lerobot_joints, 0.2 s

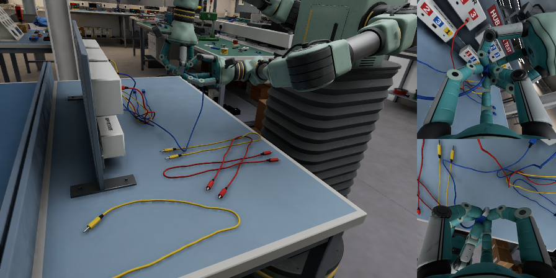R joints 109 12 -113 73 -98 89 -53, 601 -65 186, 10 -1 -99, -14 -99 0, 7, tips 0 -17 132, 6 4 131, -8 6 131. L joints 77 11 -108 114 22 -117 -40, 575 -55 191, 98 -20 -4, 4 -4 100, 15, tips 0 14 147, 14 -8 147, -15 -9 147. Torso joints 401. Base. Camera 875 704 384, -41 -79 -46, -90 43 8
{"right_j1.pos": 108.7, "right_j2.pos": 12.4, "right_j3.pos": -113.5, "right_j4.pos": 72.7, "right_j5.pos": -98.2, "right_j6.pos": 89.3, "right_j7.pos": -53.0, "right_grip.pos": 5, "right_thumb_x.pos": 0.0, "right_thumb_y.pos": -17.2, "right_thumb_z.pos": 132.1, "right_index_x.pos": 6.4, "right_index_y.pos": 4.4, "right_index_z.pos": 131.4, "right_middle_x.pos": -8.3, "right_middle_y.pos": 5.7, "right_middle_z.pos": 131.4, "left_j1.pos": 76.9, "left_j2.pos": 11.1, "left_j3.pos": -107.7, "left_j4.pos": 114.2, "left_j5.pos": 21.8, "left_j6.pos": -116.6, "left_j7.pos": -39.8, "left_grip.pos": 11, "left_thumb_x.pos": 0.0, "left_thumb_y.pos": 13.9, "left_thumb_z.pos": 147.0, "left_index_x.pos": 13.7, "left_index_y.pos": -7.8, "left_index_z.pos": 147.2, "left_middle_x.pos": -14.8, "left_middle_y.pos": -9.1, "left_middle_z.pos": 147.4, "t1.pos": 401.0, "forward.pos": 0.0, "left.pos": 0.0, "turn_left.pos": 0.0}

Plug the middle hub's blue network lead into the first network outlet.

{"right_j1.pos": 108.6, "right_j2.pos": 12.4, "right_j3.pos": -113.5, "right_j4.pos": 72.8, "right_j5.pos": -98.2, "right_j6.pos": 89.3, "right_j7.pos": -52.9, "right_grip.pos": 0, "right_thumb_x.pos": 0.0, "right_thumb_y.pos": -7.4, "right_thumb_z.pos": 125.6, "right_index_x.pos": 3.3, "right_index_y.pos": -4.5, "right_index_z.pos": 126.4, "right_middle_x.pos": -8.7, "right_middle_y.pos": -1.1, "right_middle_z.pos": 129.6, "left_j1.pos": 76.9, "left_j2.pos": 11.1, "left_j3.pos": -107.7, "left_j4.pos": 114.2, "left_j5.pos": 21.8, "left_j6.pos": -116.7, "left_j7.pos": -39.8, "left_grip.pos": 0, "left_thumb_x.pos": 0.0, "left_thumb_y.pos": 7.9, "left_thumb_z.pos": 146.0, "left_index_x.pos": 12.7, "left_index_y.pos": -7.8, "left_index_z.pos": 146.2, "left_middle_x.pos": -8.8, "left_middle_y.pos": -5.1, "left_middle_z.pos": 146.4, "t1.pos": 401.0, "forward.pos": 0.0, "left.pos": 0.0, "turn_left.pos": 0.0}
